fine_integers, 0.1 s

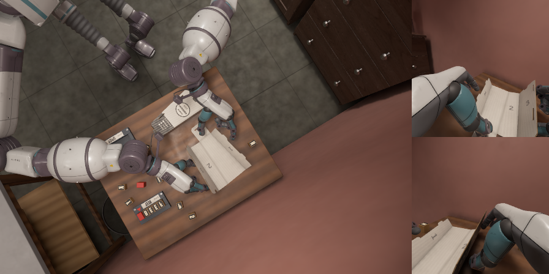R 839 -334 39, 47 38 -80, 87 -33 36, 53, tips 22 8 153, 21 108 155, 9 54 93. L 803 -177 50, 37 -56 -74, -89 -43 -12, 61, tips 22 -3 153, 22 -113 155, 8 -54 93. Base. Camera 819 -268 1002, -5 6 -100, 82 57 0
83854,-33404,3900,-23489,-18172,-10002,5327,2189,752,15341,2140,10829,15463,865,5410,9285,80301,-17710,5010,22457,-14857,9595,6054,2163,-266,15294,2161,-11279,15477,843,-5442,9255,0,0,0

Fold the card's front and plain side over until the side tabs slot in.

83942,-33354,3900,-23589,-18085,-10011,5330,2078,753,15340,2133,10833,15395,866,5412,9297,80309,-17689,2398,22767,-14495,9469,6078,2141,-197,15294,2157,-11240,15479,845,-5453,9207,2,-1,0
